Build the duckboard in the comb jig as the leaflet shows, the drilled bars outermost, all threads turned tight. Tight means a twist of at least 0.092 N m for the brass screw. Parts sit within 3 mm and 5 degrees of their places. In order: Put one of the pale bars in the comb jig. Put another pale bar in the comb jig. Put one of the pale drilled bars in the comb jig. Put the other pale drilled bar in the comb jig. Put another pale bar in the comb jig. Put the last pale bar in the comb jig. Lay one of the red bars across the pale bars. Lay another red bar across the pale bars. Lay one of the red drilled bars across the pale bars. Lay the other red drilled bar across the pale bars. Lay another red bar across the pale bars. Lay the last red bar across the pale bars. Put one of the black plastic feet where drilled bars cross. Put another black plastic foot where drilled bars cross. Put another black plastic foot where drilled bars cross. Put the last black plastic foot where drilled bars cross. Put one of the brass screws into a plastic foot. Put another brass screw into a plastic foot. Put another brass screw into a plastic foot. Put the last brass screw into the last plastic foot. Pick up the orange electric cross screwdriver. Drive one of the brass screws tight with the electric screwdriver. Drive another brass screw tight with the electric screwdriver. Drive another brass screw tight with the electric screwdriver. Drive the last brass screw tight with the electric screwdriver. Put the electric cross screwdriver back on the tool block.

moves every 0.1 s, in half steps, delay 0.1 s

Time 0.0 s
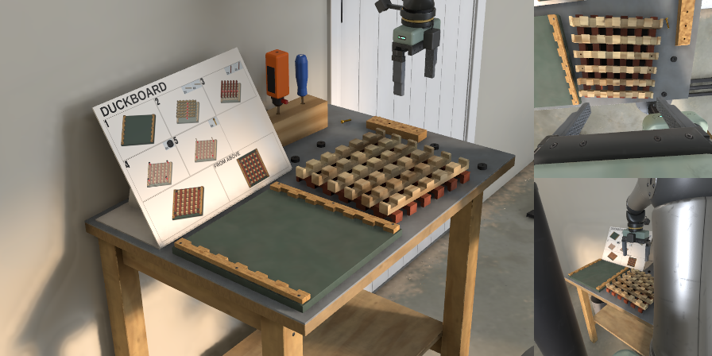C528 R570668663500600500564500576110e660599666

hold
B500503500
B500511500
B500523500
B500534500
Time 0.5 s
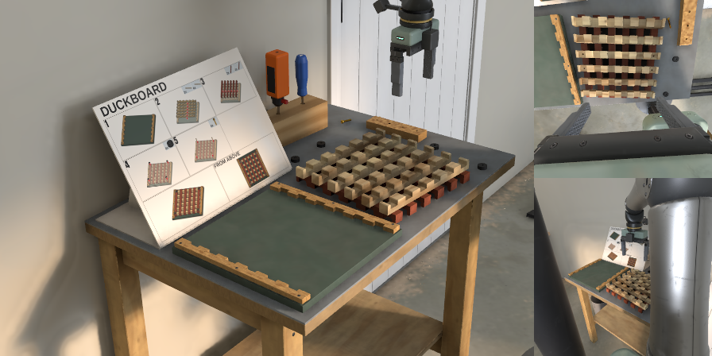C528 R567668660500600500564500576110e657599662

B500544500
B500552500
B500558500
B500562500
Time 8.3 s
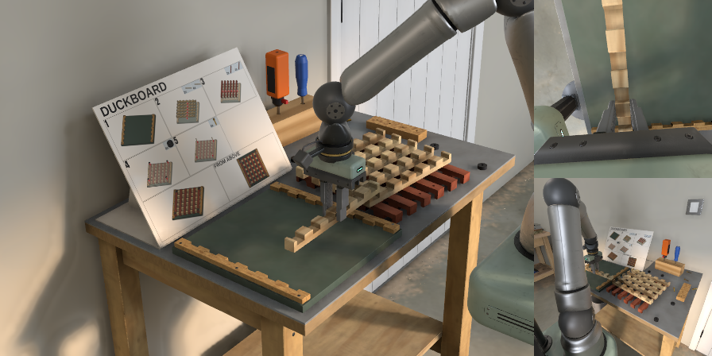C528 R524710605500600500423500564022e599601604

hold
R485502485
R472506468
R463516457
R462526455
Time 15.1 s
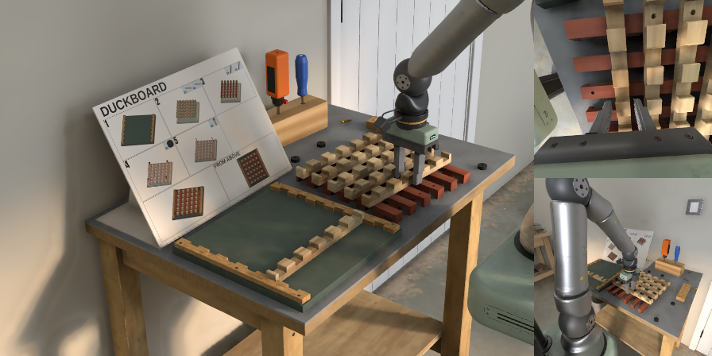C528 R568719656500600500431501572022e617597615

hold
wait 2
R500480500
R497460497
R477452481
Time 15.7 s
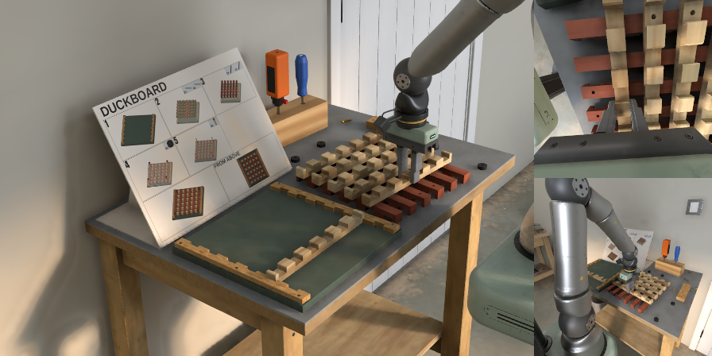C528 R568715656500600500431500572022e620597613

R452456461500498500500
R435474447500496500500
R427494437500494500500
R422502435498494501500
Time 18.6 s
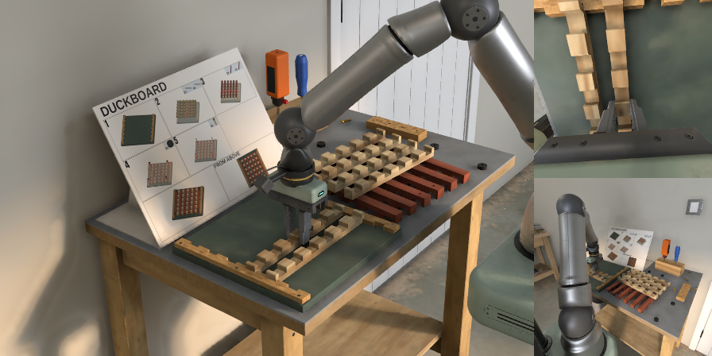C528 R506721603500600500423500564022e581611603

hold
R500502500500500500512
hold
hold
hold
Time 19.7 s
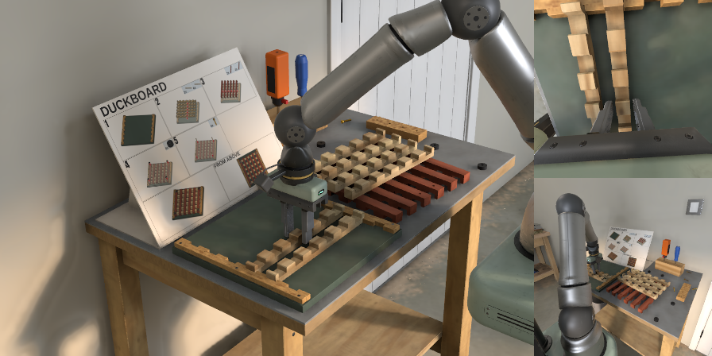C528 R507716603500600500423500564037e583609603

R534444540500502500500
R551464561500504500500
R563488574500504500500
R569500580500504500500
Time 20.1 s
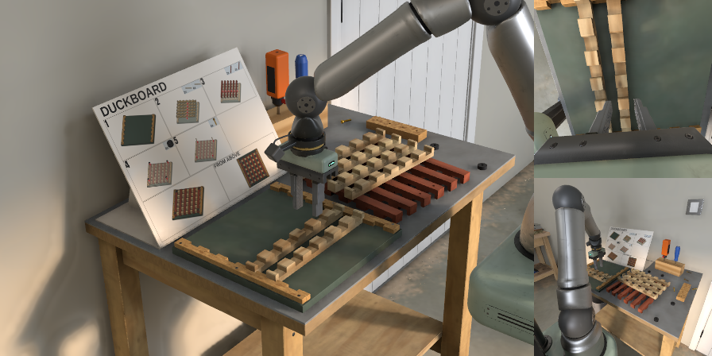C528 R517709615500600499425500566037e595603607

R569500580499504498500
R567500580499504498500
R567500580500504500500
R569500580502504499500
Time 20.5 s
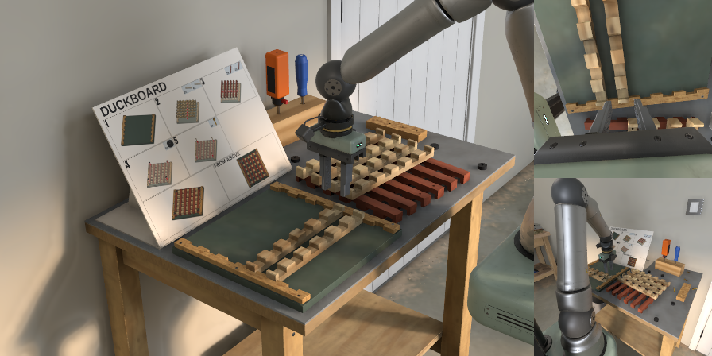C528 R530709631500600499427501568037e605600612

R567500580502504499500
R567500580500506500500
R567500580
R567502579502504499500
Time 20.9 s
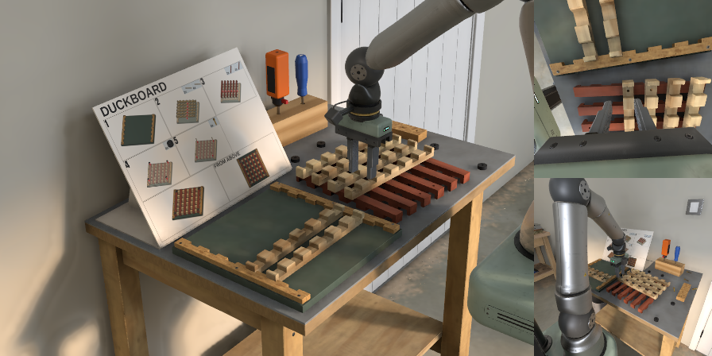C528 R546709649499600499429500571037e612598614

R563502576502504499500
R549504558
R533506538499502498500
R516504519
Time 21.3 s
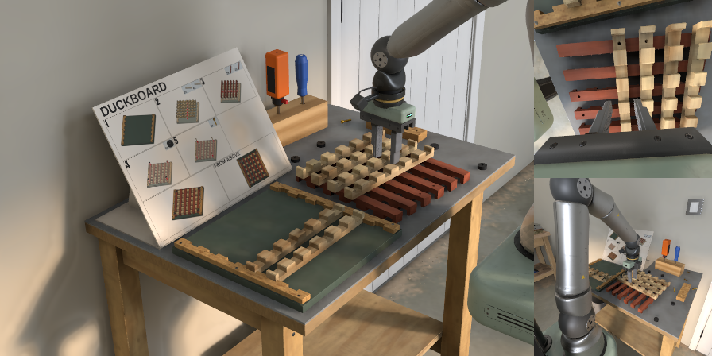C528 R558710664500600499431500572037e614598617

hold
hold
hold
R502514499
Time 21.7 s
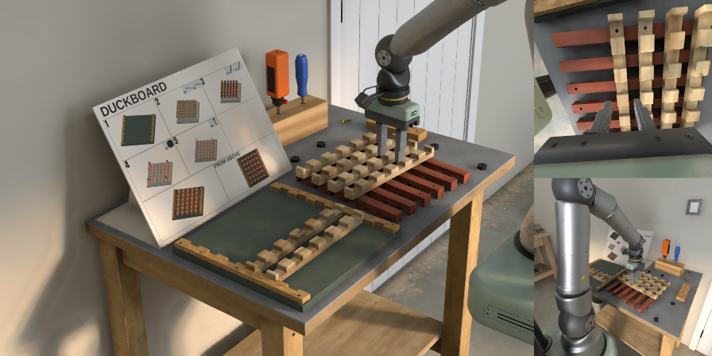C528 R559710665500600499431501572037e614598617

R503528501e481504501
R503536501
R500536500
R501528502
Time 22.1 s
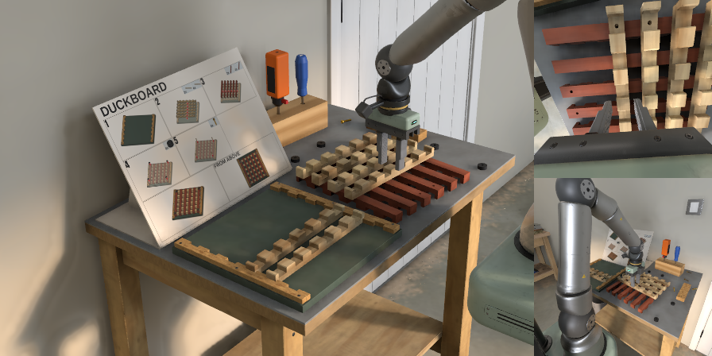C528 R560718665500600499431501572037e609599618

R500520500
hold
R500504500
R500500500
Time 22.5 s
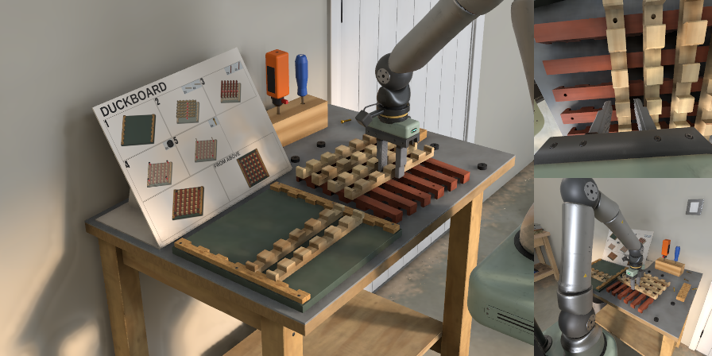C528 R560719665500600499431501572037e608600619

R500500500502500499464
hold
hold
hold
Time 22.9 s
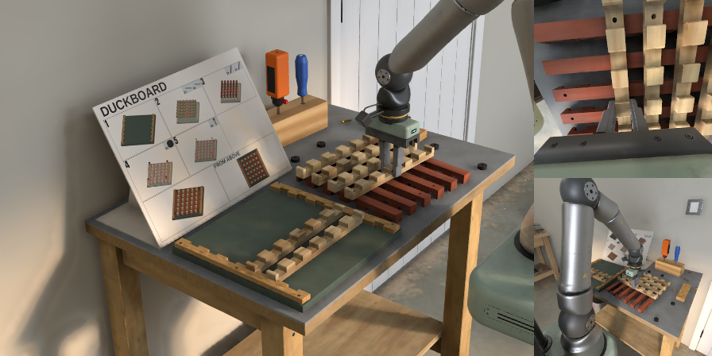C528 R560720665500600500431500572022e608600619

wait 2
R500478500
R498456494
R488452466
R476460436500496500500
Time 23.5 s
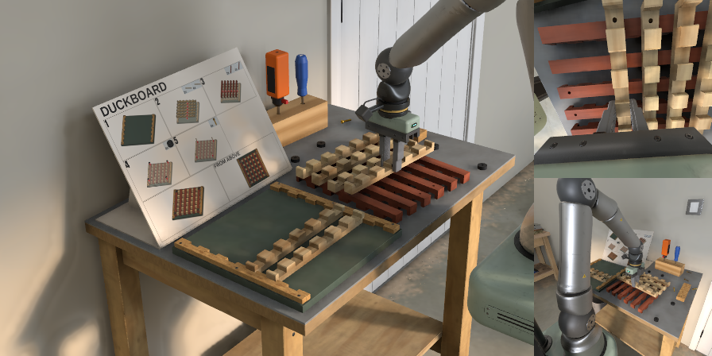C528 R559713664500600500431500572022e613598616

R468476416
R463494405498496501500
R459502400498494501500
R462502401
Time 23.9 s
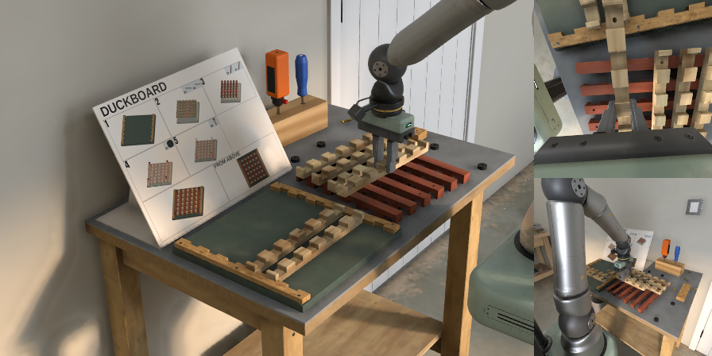C528 R552710645500600500429500570022e616597611

R462502401500496500500
R462502401500494500500
R462502401
R462500401498496501500
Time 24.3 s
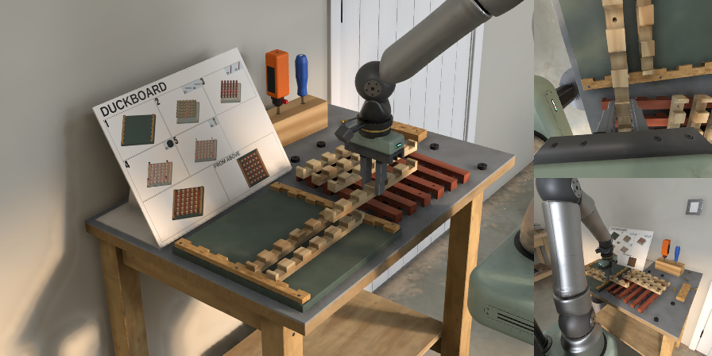C528 R543710623500600501426500567022e614597607

R463502403498494501500
R464502407
R472502427500496500500
R480500450
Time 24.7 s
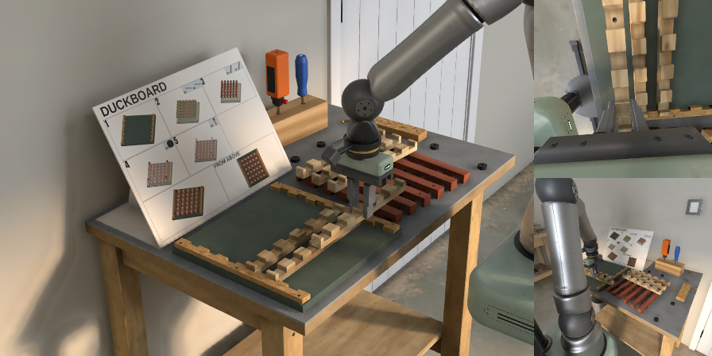C528 R535710600500600501424500565022e608599604

R490500476
R497500493
hold
hold
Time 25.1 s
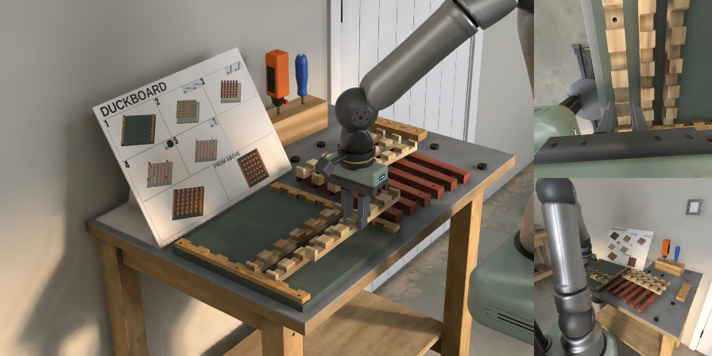C528 R533710597500600500424500564022e607599604

hold
hold
R501500502
hold
R501498502
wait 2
R485502485
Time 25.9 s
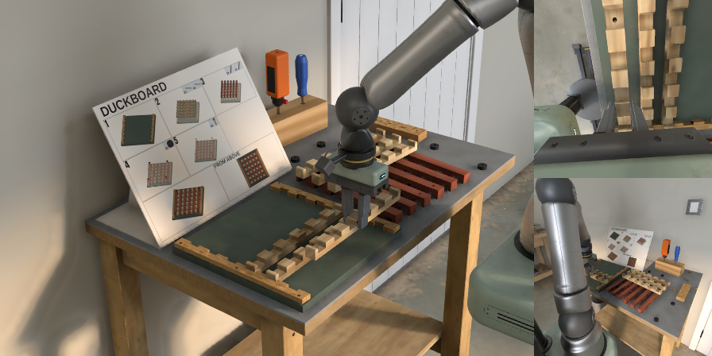C528 R533710597500600500424500564022e607599604

R471506466
R460518456
R460528456
R475538469498500501500e460518482
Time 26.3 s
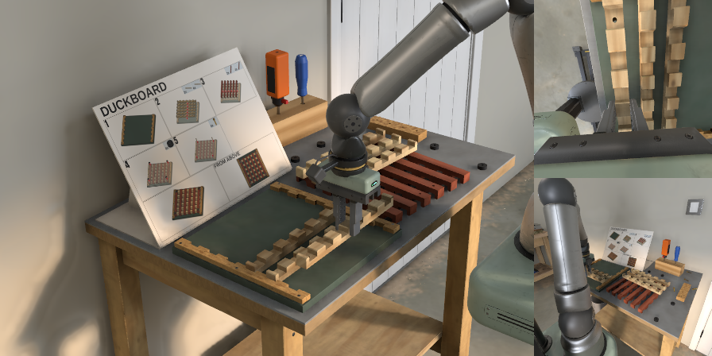C528 R527713590500600501424500564022e598602601

R493538488
R499532498
R499524503
R500514500
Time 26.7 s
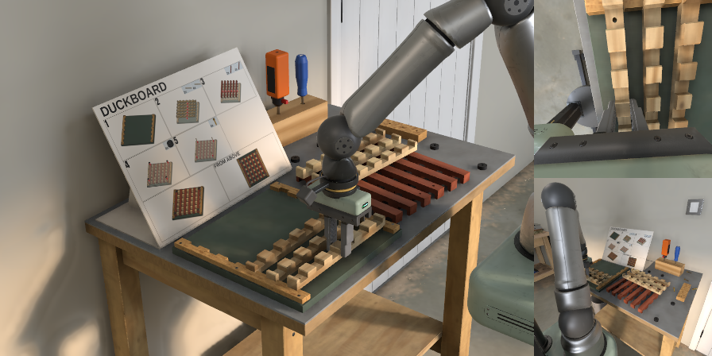C528 R525721587500600500424500564022e593604599

hold
hold
R500500500
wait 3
R500500500500500500512
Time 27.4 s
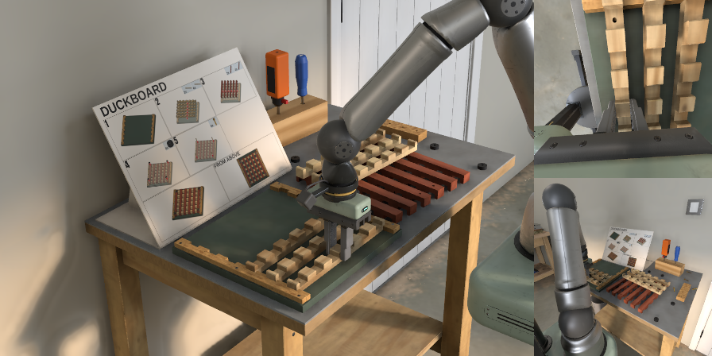C528 R525721587500600500424500565022e593604599

R500502500
hold
hold
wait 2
R500492500
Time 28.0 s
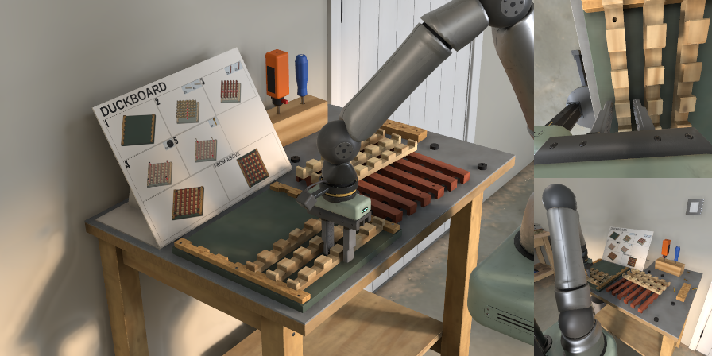C528 R525722587500600500424500565034e593605599

R500472500
R502454510500500500503
R508442529
R517446553500502500500
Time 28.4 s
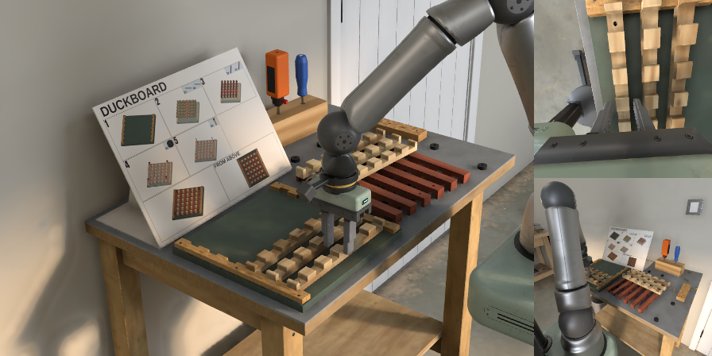C528 R525714589500600500424500565037e599602601

R525470578500504500500
R528494595
R529502598500504500500
R531500597500504500500
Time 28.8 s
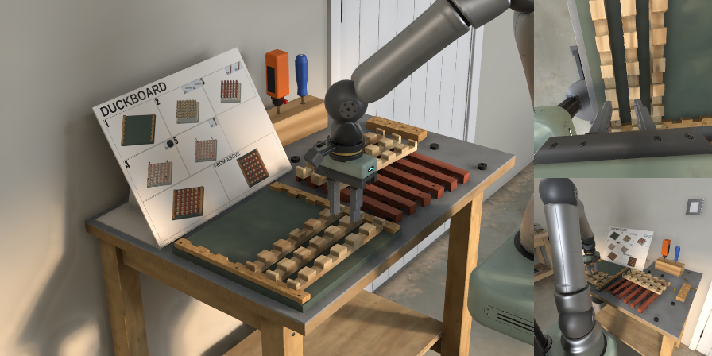C528 R531709610500600499425500567037e606599606

R531500597500504500500
R529500598502504499500
R529500598502504499500
R529500598
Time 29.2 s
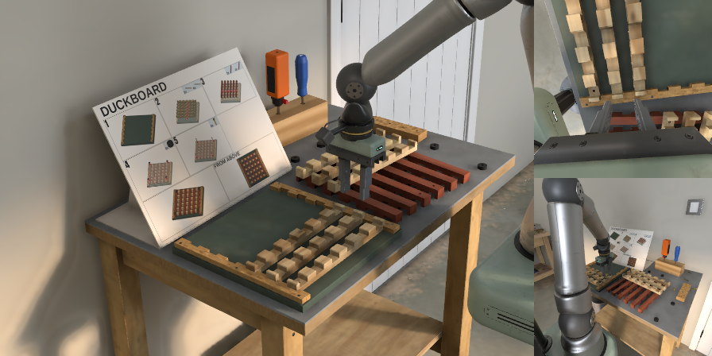C528 R537709628500600500427500569037e610599610

R529500598500504500500
R529500598
R529500598502504499500
R531502597502504499500
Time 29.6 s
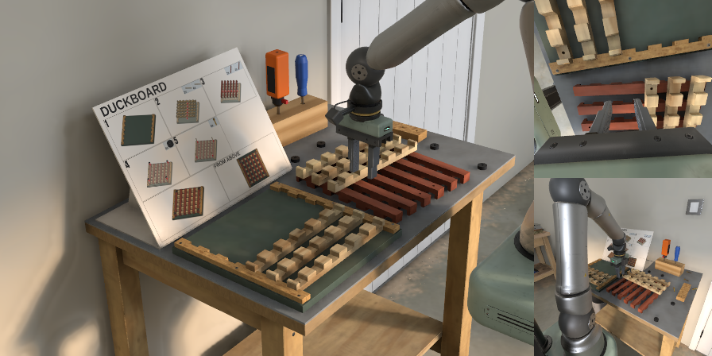C528 R544709650500600499429500570037e609599615

R530502596500504500500
R526502585
R519506563502502499500
R511506539502502499500
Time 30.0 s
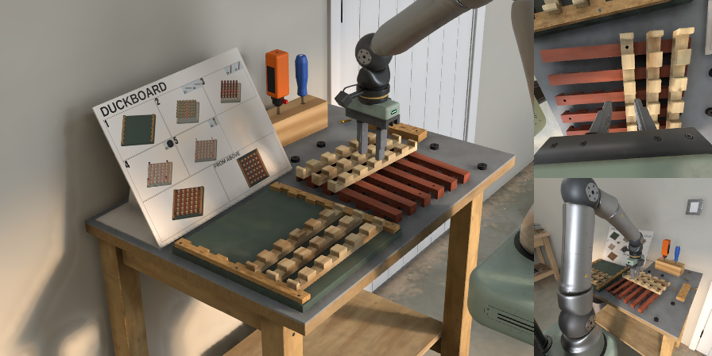C528 R550709670500600499431500572037e607601621

R505502517
hold
R500500500
hold
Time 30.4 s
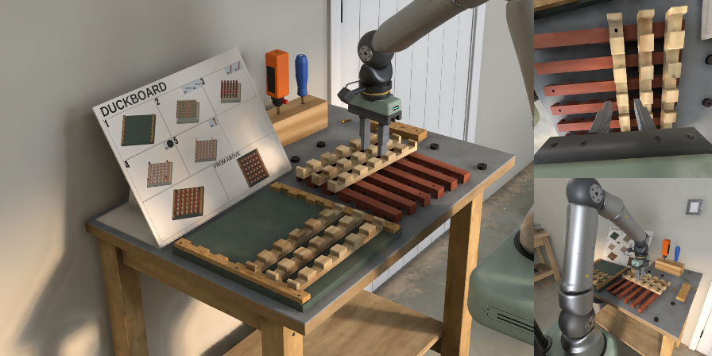C528 R551710673500600500431500573037e606601622

hold
hold
R499500498
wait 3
R502514499
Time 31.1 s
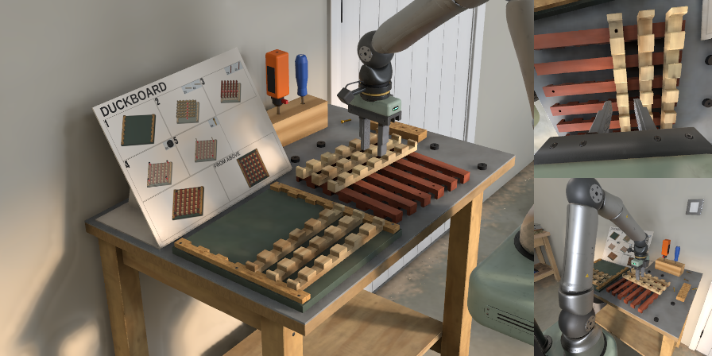C528 R551710673500600500431500573037e606601622

R503528501
R503534501e478508505
R503534501
R500530500
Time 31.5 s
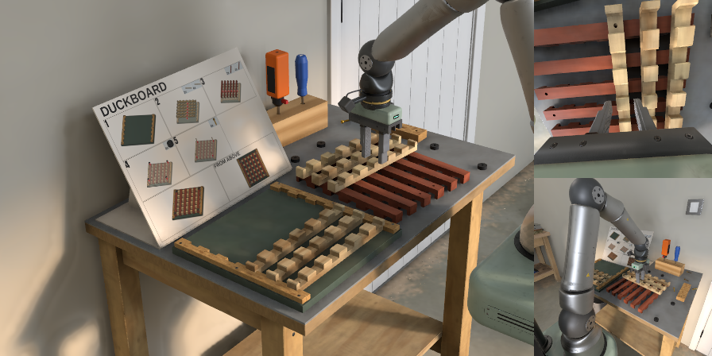C528 R551717673500600500431500573037e602602623

R501520502
R500510500
hold
hold
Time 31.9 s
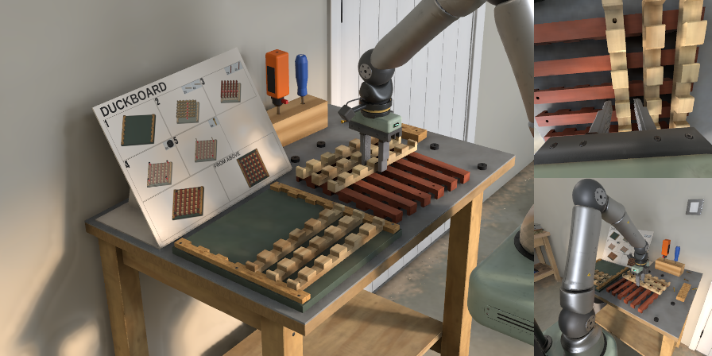C528 R551720673500600500431500573037e601603624

R500498500500500500464
hold
hold
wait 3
R500478500
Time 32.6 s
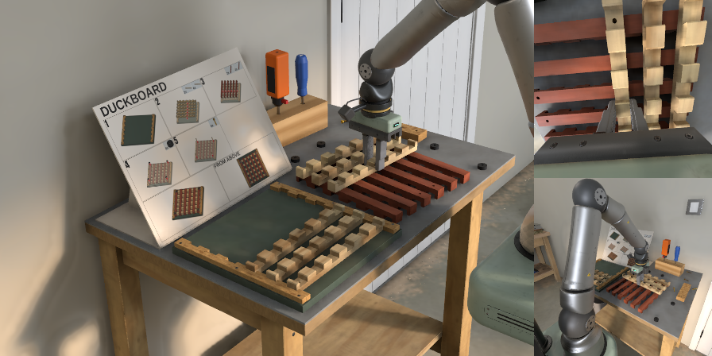C528 R551719673500600500431500573022e601603624

R494456496
R468452481500498500500
R440460464
R420478453500496500500
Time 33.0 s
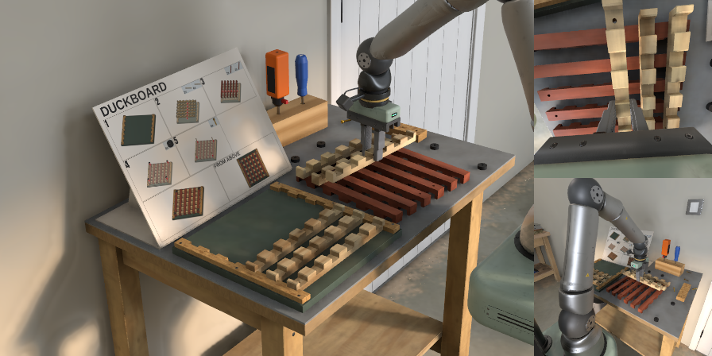C528 R545710669500600500431500572022e603602621

R412494448500494500500
R406502445
R406502443500496500500
R406502445498494501500
